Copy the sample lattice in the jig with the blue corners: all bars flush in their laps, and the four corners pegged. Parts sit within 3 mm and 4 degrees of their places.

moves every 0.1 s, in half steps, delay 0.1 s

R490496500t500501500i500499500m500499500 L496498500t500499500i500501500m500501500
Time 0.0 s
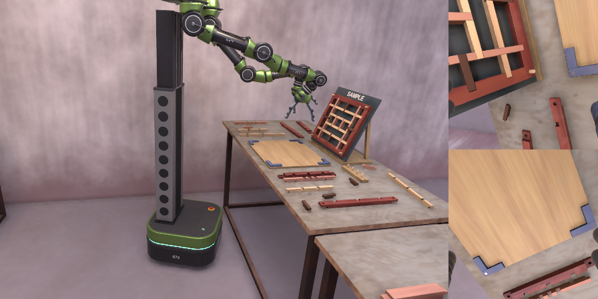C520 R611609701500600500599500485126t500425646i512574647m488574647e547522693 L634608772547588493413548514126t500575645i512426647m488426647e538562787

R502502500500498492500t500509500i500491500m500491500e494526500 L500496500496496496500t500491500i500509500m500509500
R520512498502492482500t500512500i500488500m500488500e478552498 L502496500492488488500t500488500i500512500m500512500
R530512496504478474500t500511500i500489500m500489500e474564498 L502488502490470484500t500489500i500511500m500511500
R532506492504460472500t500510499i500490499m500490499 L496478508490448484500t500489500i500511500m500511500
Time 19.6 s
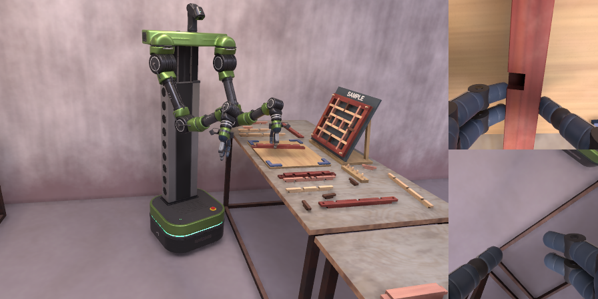C520 R505650641500600500530500595039t500471645i512527647m488527647e448629706 L576652695502600503502503400024t500520645i512479646m488479646e525633769

L447496405497530500500
L466498438497520500500
L481498468
hold
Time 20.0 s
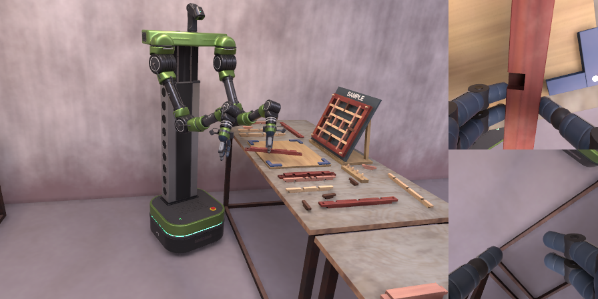C520 R505650641500600501530499595039t500471645i512527647m488527647e448629706 L568652679503600503485503401024t500520645i512479646m488479646e525630762

hold
L497498500t500481493i500518493
hold
hold
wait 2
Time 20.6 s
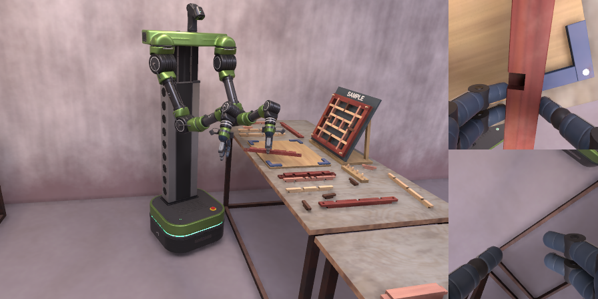C520 R505650641500600501530499595039t500471645i512527647m488527647e448629706 L567652678503600502484502401024t500520645i512479646m488479646e525630761

L500498503
hold
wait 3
R499488501e501488499 L499488501e503488497
R499472501e501474499 L499472501e503472497
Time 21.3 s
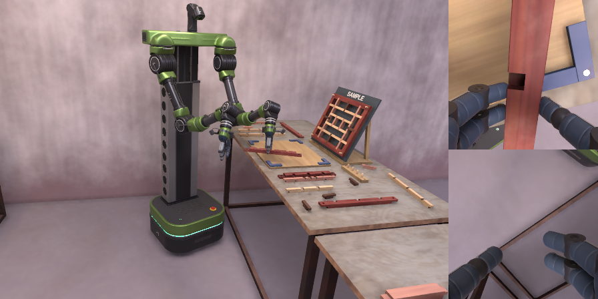C520 R505650641500600501530499595039t500471645i512527647m488527647e448629706 L568653678503600502484502401024t500520645i512479646m488479646e525630761

R499454501e503456497 L499452501e504456496
R499440501e504446496 L497438503e503446494
R497434503e504442496 L497432503e504442493
R499438501e503442497 L497438503e504442496
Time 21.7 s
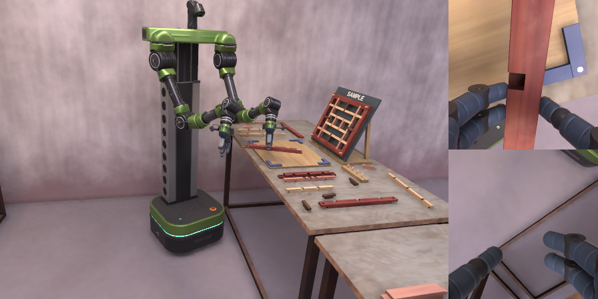C520 R505642641500600501530499595039t500471645i512527647m488527647e448621706 L568645679503600502484502401024t500520645i512479646m488479646e525622761

R499442501e503444497 L499442501e504442496
R499452501e500446500 L499450501e501444499
R499464501e499454501 L499464501e500454500
hold
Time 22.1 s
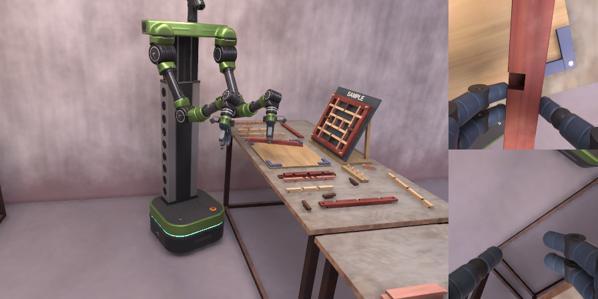C520 R505633641500600501530500595039t500471645i512527647m488527647e448612706 L568636679503600502484502401024t500520645i512479646m488479646e525613761

hold
hold
hold
hold
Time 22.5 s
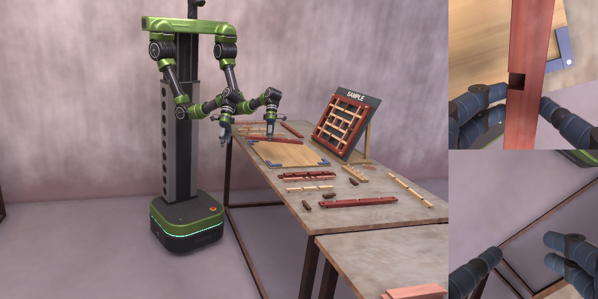C520 R505632641500600501530499595039t500471645i512527647m488527647e448611706 L567635679503600502484502401024t500520645i512479646m488479646e525612762

B505496506
B515488517
B525480529
Lm500518493 B534473539
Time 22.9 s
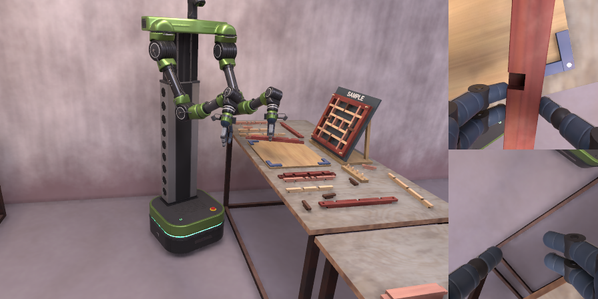C520 R510631639500600500527500596039t500471645i512527647m488527647e451610699 L571634679503600501488502401024t500520645i512479646m488479646e526612758

B542468547
B548464554
B550462557
R498498504 B550462557
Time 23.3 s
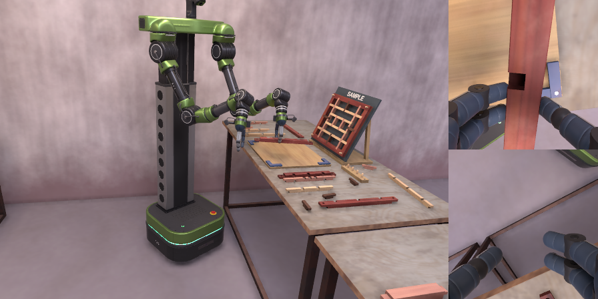C520 R530632625500600501513499599039t500471645i512527647m488527647e464610677 L585634674502600503502503400024t500521645i512479646m488480646e529612746

B548464555
B544467550
B537472543
B528478533
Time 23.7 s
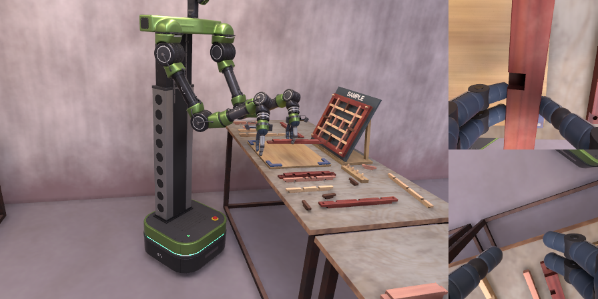C520 R554632616500600501497499600039t500471645i512527647m488527647e480611658 L600634672502600503518502402024t500521645i512479646m488480646e533612736

B519485522
hold
hold
hold
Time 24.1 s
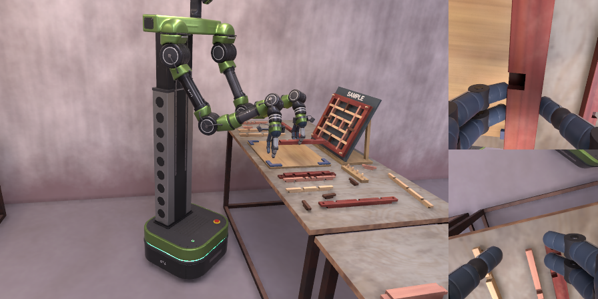C520 R562632614500600501492499600039t500471645i512527647m488527647e484611653 L606635672502600503523503403024t500521645i512479646m488480646e534612734

hold
hold
hold
hold
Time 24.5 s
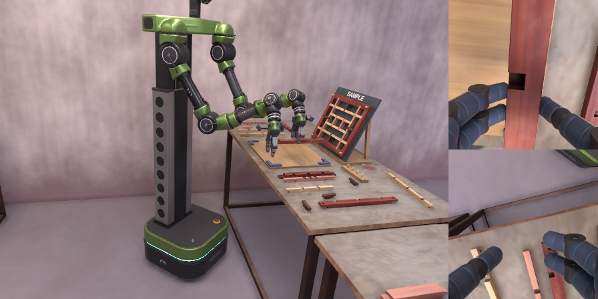C520 R562632615500600500492500600039t500471645i512527647m488527647e485611653 L605634673502600503523502403024t500521645i512479646m488480646e535612734

hold
hold
hold
hold
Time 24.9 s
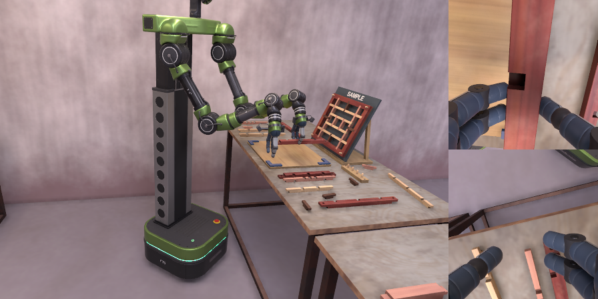C520 R562631614500600500492499600039t500471645i512527647m488527647e484611653 L605634673502600503523502403024t500521645i512479646m488480646e535612734

hold
hold
L498506501
L497520503
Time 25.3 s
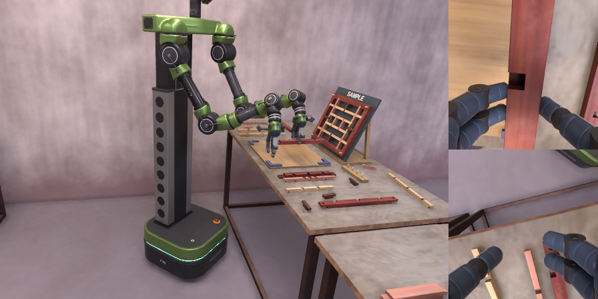C520 R562632614500600501492499600039t500471645i512527647m488527647e485611653 L606634673502600503523502403024t500521645i512479646m488480646e535612734

L498556505
L499590507
L499614507
L498618510500500500500t500482494
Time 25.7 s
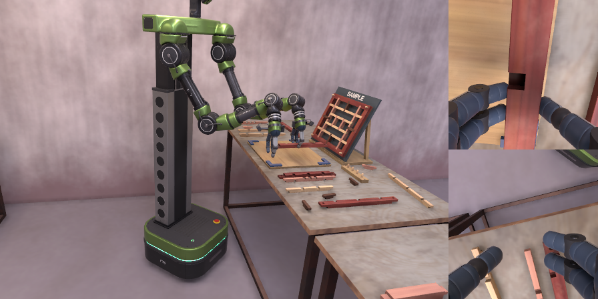C520 R562632614500600501492499600039t500471645i512527647m488527647e484611653 L606645674502600503523502403024t500521645i512479646m488480646e531614736

L497592508
L496560506
L497528503
hold
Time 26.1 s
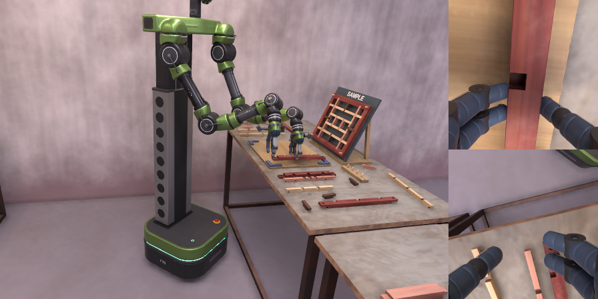C520 R562632614500600501492499600039t500471645i512527647m488527647e485611653 L606660675501600503523503403024t500521645i512480646m488480646e529616738

L498500501
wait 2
L497494497498502496500
L496494495496502495500
Lt500480493m500516494
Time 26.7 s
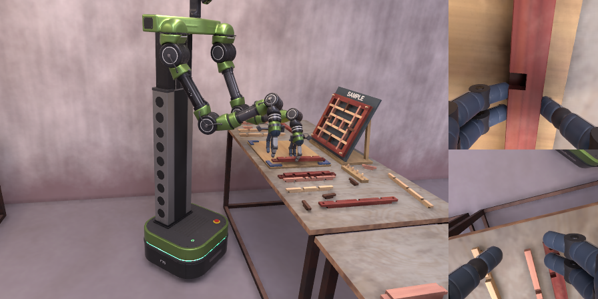C520 R562632614500600501492499600039t500471645i512527647m488527647e485611653 L606661675502600503523502403024t500521645i512480646m488480646e528616738

hold
L498502501
L498506501
L498510501
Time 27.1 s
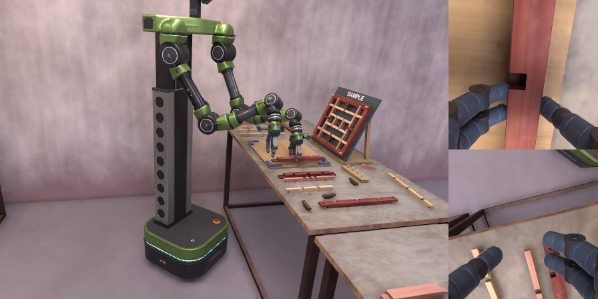C520 R562632614500600501492499600039t500471645i512527647m488527647e485611653 L605661674503600501522500402024t500521645i512480646m488480646e528616739

L498508501
L494506500
L491502499
L491502499
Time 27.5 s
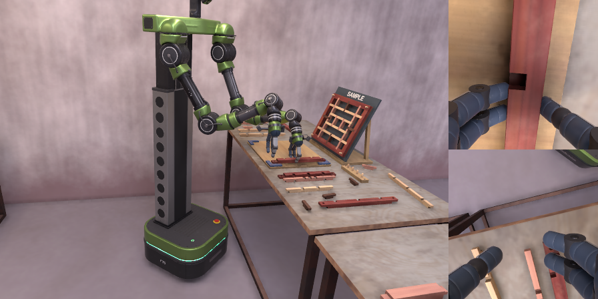C520 R562632614500600501492499600039t500471645i512527647m488527647e485611653 L605662674503600501522500402024t500521645i512480646m488480646e527616739

L496502500
L500504500
L502506499
L501506497500500500500
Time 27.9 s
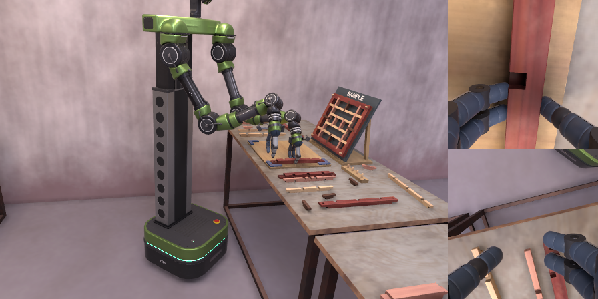C520 R562632614500600500492499600039t500471645i512527647m488527647e485611653 L605663674503600501522500402024t500521645i512480646m488480646e527616739

L500504496
L500502494
L498500494
L498500496
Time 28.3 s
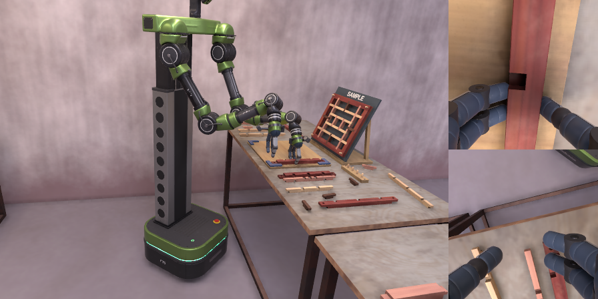C520 R562631614500600500492500600039t500471645i512527647m488527647e485611653 L605664673503600501522500402024t500521645i512480646m488480646e528616738

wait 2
Lt500486495i500514495m500513496
Lt500495499i500505499m500505499
Lt500501500i500499500m500499500
Lt500502500i500498500m500498500
Lt500504500i500498500m500498500
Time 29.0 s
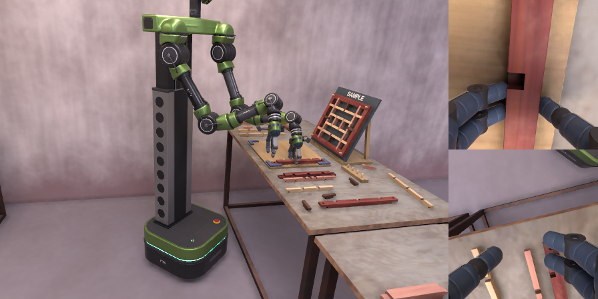C520 R562632614500600500492500600039t500471645i512527647m488527647e485611653 L605664673503600501522500402027t500522646i512477647m488477646e528616738

Lt500505500i500497500m500497500
Lt500506500i500496500m500495500
Li500496500
Lt500503500i500498500m500499500
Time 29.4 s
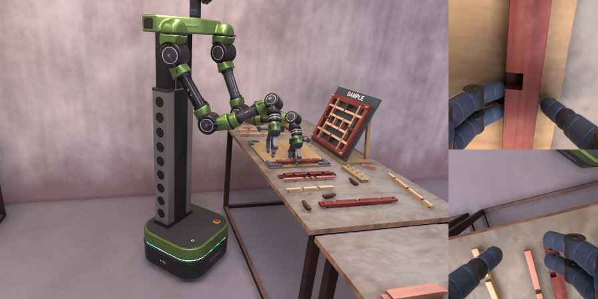C520 R562632614500600501492499600039t500471645i512527647m488527647e485611653 L605664673503600501522500402037t500527646i512473647m488473646e528616738

Lt500501500
L498498501
L498490501
L498480501
L498464494
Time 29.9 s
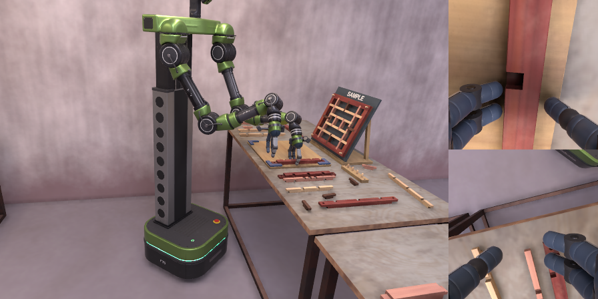C520 R562632614500600501492499600039t500471645i512527647m488527647e485611653 L605664673503600501522500402039t500529646i512472647m488473646e528616738

L500454485
L503448455499500503500
L506450422
L510462381
